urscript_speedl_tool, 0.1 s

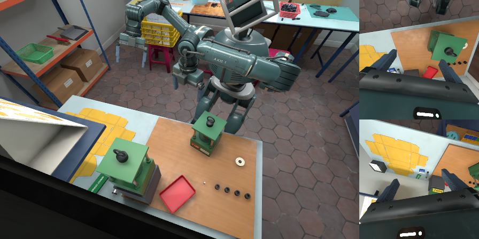R -247 481 699, -23 86 -45, 96 28 4, 110. L 27 488 495, 0 100 0, 79 0 -61, 110. Base. Camera 816, -1 81 59, 100 1 0

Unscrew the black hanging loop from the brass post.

speedl(in_tool([-0.170, -0.057, -0.037, 0.60, -0.79, -1.38]), a=5) # right
rq_move(0) # right
speedl(in_tool([0.000, 0.000, 0.000, 0.00, 0.00, 0.00]), a=5) # left
rq_move(0) # left
set_base([0.000, 0.000, 0.00])
